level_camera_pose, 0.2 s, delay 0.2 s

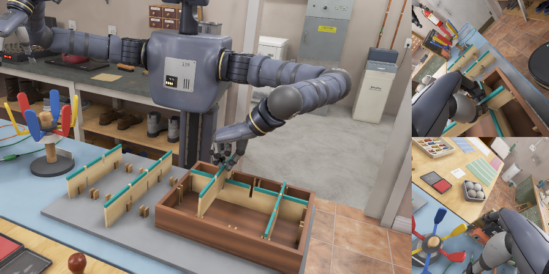R -494 210 843, 0 100 0, -35 0 -94, 96, tips 15 -12 123, 21 106 124, 4 106 125, -13 107 122, -28 104 102. L 77 391 688, -8 100 -4, 90 6 -43, 0, tips 15 -40 124, 23 -55 125, 7 -54 125, -10 -43 56, -22 -42 51. Camera 513, 3 42 91, 100 -7 0
R376552461500600500465500406096t500500500i500500500m500500500r500500500l500500500 L519598422492600496590506457000t500500500i500500500m500500500r500500500l500500500

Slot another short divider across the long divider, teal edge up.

L519600422492600497590506457000t500482493i498509497m498510495r500501500
